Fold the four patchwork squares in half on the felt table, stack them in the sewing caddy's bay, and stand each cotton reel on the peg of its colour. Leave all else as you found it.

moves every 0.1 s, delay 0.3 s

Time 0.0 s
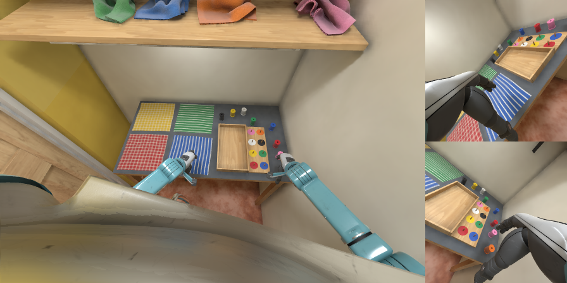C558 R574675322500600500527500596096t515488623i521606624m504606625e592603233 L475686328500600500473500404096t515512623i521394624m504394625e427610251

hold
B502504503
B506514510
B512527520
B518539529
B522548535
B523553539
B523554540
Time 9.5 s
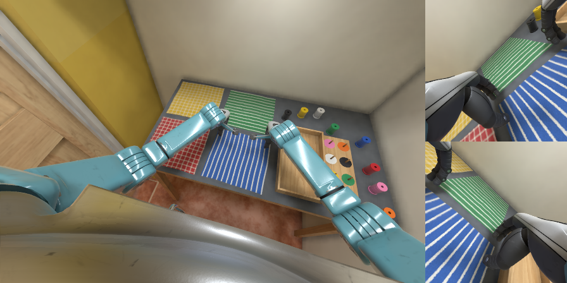C558 R559655346500600500531500595044t515517624i521576625m504577626e580598255 L512655361500600500470500405044t515483624i521424625m504423626e451600289

R500509500 L500509501
R500506500 L500506500
R500504500 L500503500
R500503500 L500503500
hold
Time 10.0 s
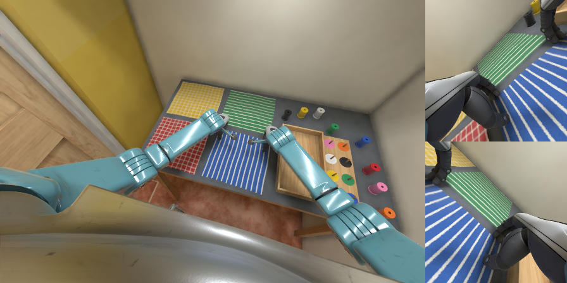C558 R559661346500600500531500595044t515517624i521576625m504577625e577599255 L512661361500600500470500405045t515483624i521424625m504423625e452600288

hold
Rt500503500i500498500m500498500 Lt500497500i500502500m500502500
Rt501510499i500494499 Lt500493500i500504500
Rt501520497i500487498m500494499 Lt501483497i500511498m500505499
Rt502527493i500483496m500491498 Lt502475494i500517496m500508498
R500503499t502525493i500484496m500489498 Lt502475493i500518496m500510498
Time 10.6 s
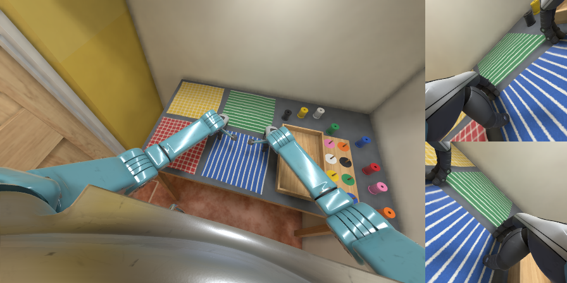C558 R559662346500600500531500595043t515517624i521576625m504576625e577599255 L512662361500600500470500405043t515482624i521424625m504424625e452600288

Rt499489503i500507502m500500501 Lt501484495m500508498
Lt500497500i500504500m500505500
Rt498483505i500509503m500503503 Lt499503502i500501501
Rt499493502i500505502 Lt499507503i500498501m500500501
Rt500495501 Lt498512504i500493502m500497502
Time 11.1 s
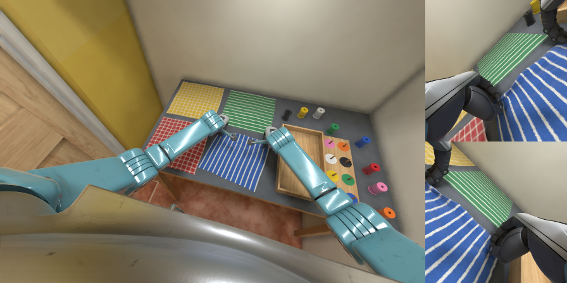C558 R559662346500600500531500595013t516537621i521562623m504567623e577599255 L512662361500600500470500405003t517456618i521441622m504435623e452600288

Rt500495501i501503501 Lt499515504i500490502m500495502
Lt499512503i500491502
Ri501504501 Lt500508502i500493502m500495502
Lt499506501i500495501
Lt500505501m499497501
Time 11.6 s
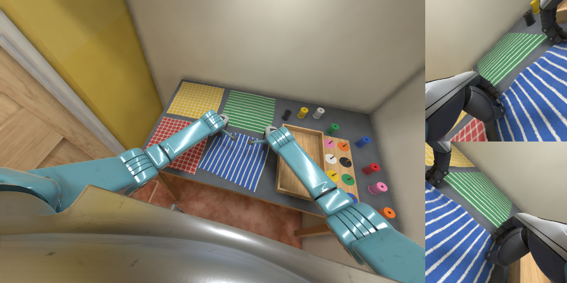C558 R559661346500600500531500595027t515526624i521567625m504569625e577599256 L512662361500600500470500405020t516469623i521435624m504434624e452600288

Rt500501500i500499500m500497500 Lt499500500i500501500m500501500
Rt501508498i499494498m500497499 Lt500493499i500504499
Rt502518496i499488497m500494498 Lt501485497i500509498m500504499
Rt502525492i499484495m500492497 Lt502479494i500513497m500506498
Rt502523491i500486495m500492497 Lt502479492i500513496m500508497
Rt502521490i500486494m500490497 Lt503477489i499516494m500509497
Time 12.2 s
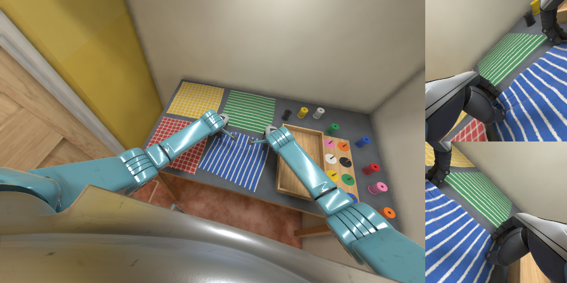C558 R559661346500600500531500595026t515526624i521567625m504567625e577599255 L512662361500600500470500405027t515474625i521431625m504432625e452600289

Rt502513495i500490497 Lt501484493i499512495
Rt502513494i499488495m500495499 Lt501484493i499514495m500505499
Rt503515493i498486494m500496499 L500501500t502481490i500517493m500506498
Rt503517492i498484494m500495500 Lt502480490i500519493m501507498
Rt504518491i499483493m500495499 Lt502479489i499520492m501508497
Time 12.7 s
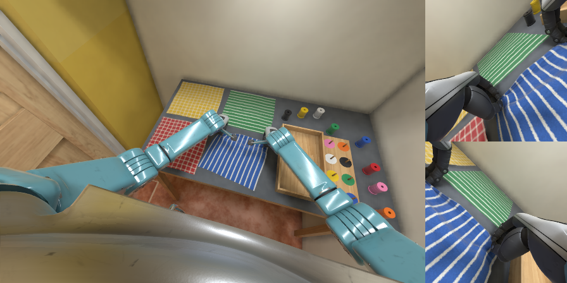C558 R559662346500600500531500595000t516547618i522554622m504556621e577599255 L512662361500600500470500405000t517454619i521441623m504441622e452600288

Rt504520490i501482492m500495499
Rt505521489i502480491m501494498 Lt501477488i496521491m500507497
hold
Rt505521489 Li500522491
Rt505522488i499479490m500494497 Lm501507498
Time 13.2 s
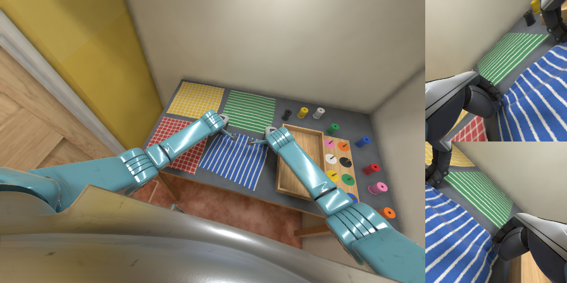C558 R559662346500600500531500595000t514548619i518554623m504552622e577599255 L512662361500600500470500405000t518454620i522441624m505443623e452600288

Rt500491505i501502502m499503503 Lt503477487i503523490
Rt500494505i500499502m499500503 Li499524490m500507498
Ri500498501m500499502 Lt499476487
Rt501502501i500496500m500496500
R500500500t501504500i500495499m500495500 L501499499m500505498
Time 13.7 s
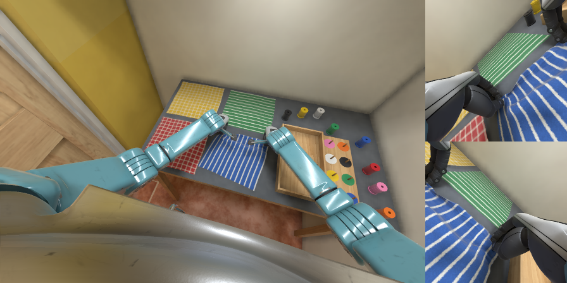C558 R559662346500600500531500595000t515547620i522553624m504552623e577599255 L512662361500600500470500405000t521453620i523440625m505446622e452600289

R499497499t501505500m500495500 L501496499t499475486i495524489
R499491498 L501491498
R498486498t502516494i498489496m501495497 L500486497i496525488m501504498
R498484497t504530486i497479491m501490494 L499484496t501475486i498526488
R498486496t506541479i496472485m501485492 L499485496
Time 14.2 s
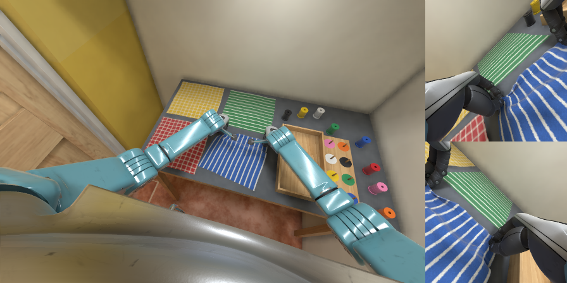C558 R559661346500600500531500595000t514542625i521551626m504550626e577599255 L512661360500600500470500405000t520452621i524441626m504450622e452600288

R500492497t506539479m501486492
R500497499t502498500i500502501m500502500
Rt502497500e503498502 Lt500475485i496527488m500504498
hold
Rm500501500
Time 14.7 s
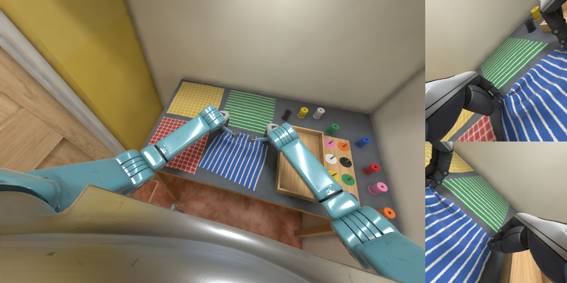C558 R558655344500600500531500595000t513546624i522547625m504548626e579599253 L512654359500600500470500405000t520451621i524440626m505451622e449601287

Rt501506498i499496499m500499499
R500500500t501505498i500497499 Li498527487
Rt501502499i500499500m500500499
hold
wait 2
Rm500499500
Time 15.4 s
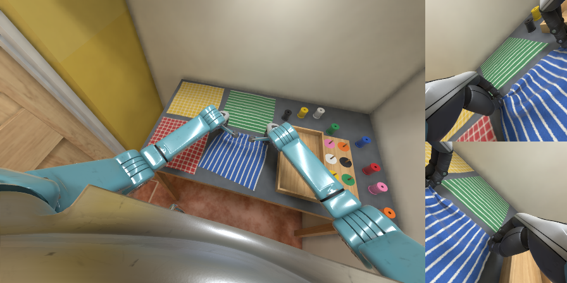C558 R558654344500600500531500595000t514543624i522551626m504550625e580599254 L512654359500600500470500405000t519451621i522440626m504451621e449601287

hold
Rt501499499i501504500m500502500
R499501501501501500500t500497500i501504500m500503500
R499502501t500490500i501510501m500510501
R499503501t501496500i501508501m500504500
R499503501500501499500t501493500i500512501m500507500
R498503501t501499500i499505499m500501500
R498503501501501500500t500494500i499509498m500507500
R499504501501501500500t500498500i500503499m500502500
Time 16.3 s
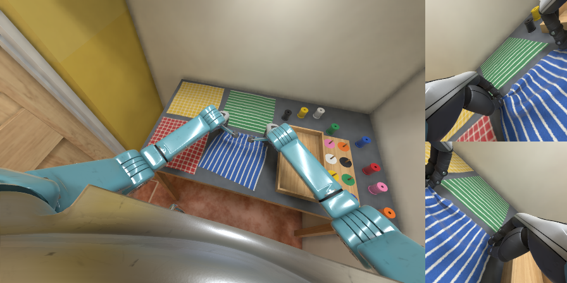C558 R558655344500600501532499595005t514536624i522554627m504557625e579599254 L512654359500600500470500405000t520451621i522440626m504451621e450601287

R500505501501502500500t501494501i500507500m500507500
R499504501t501497500i500502500m500503500
R499504501t501492500i499507500m500508500
R499505501500501500500t500498500i500502500m500502500
R499505501501501500500t500493500i500507500m500507500
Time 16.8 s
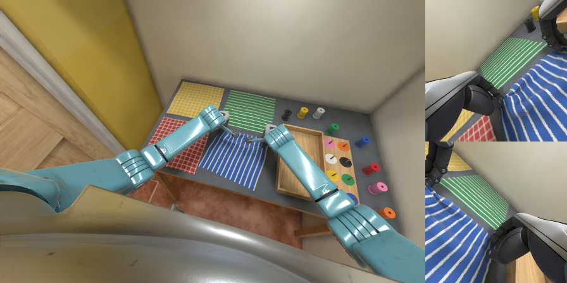C558 R557657345501600502534498594018t515530624i522564626m504564625e578599254 L512654359500600500470500405000t520451621i522440626m504451621e449601287

R499504501501501500500t500498500i500502500m500502500
R499505500t500492500i500507500m500507500
R499505501500501499500t500492500i500508500m500508500
R499505501t500492500
R500504500
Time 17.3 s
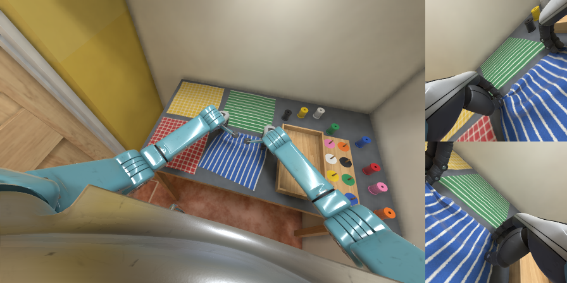C558 R557660345501600503536497593032t515524624i521570626m504571625e576600254 L512654359500600500470500405000t520451621i522440626m504451621e449601287

R500504500
R500504499
hold
hold
Rt501501501i500499500
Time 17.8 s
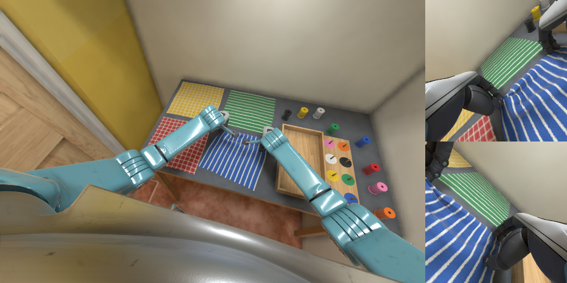C558 R556661346501600503536497593047t515516624i521578626m504578625e575600255 L512654359500600500470500405000t520451621i522440626m504451621e450601288

R501503499t501506500i500496500m500498500
Rt502513498i499491498m500496499
Rt503525494i499484496m501491498
R501503500501500500500t503534490i499480495m501488497
Rt499494502i500504502m500499501
Ri501511503
Rm500506502
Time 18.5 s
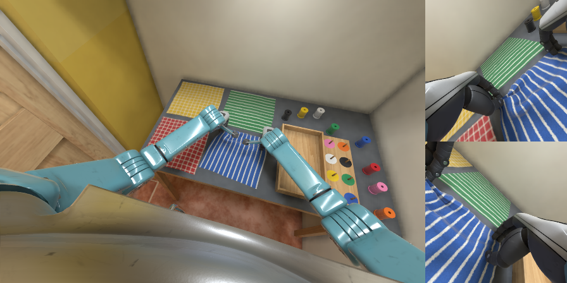C558 R556662346501600502536497593022t516532621i521566623m504572624e575599255 L512654359500600500470500405000t520451621i522440626m504451621e450601287

Rt500487502i501507501m500503501
Rt500492501i500499500m500499500
Rt500492501m500498500
Rt500498501i500496500m500496500
Rt500503500i500498500m500499500
